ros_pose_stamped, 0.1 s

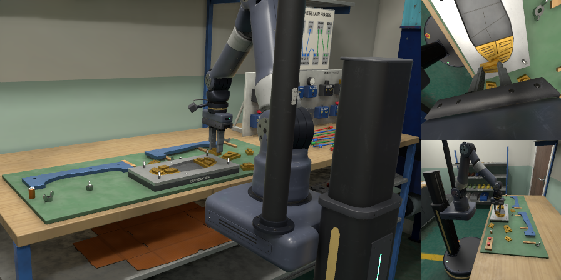R 424 -86 94, -1 -1 -100, 100 -8 -1, 30. Base. Camera -616 796 457, 75 -62 -24, -63 -78 4
pose: {position: {x: 0.4238, y: -0.0862, z: 0.0941}, orientation: {x: 0.734, y: 0.679, z: -0.005, w: 0.000}}
gripper: {position: 0.0299}
base: {forward: 0.0000, left: 0.0000, turn_left: 0.000}

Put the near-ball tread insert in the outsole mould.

pose: {position: {x: 0.4205, y: -0.0393, z: 0.0848}, orientation: {x: 0.675, y: 0.738, z: -0.002, w: -0.002}}
gripper: {position: 0.0192}
